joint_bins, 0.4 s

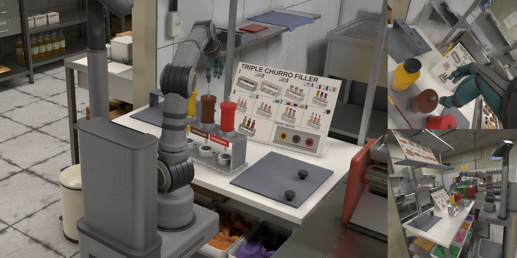R joints -79 -1 -56 84 -12 61 19, 476 152 306, 0 0 -100, 99 11 0, 45, tips 13 11 104, 21 68 105, 5 68 105. Torso joints 502. Base. Camera -981 -808 890, 74 53 -41, 59 -81 3

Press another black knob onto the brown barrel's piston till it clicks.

135 109 99 142 125 117 102 142 128 128 128 128 128 128 128 128 128 128 128 128 128
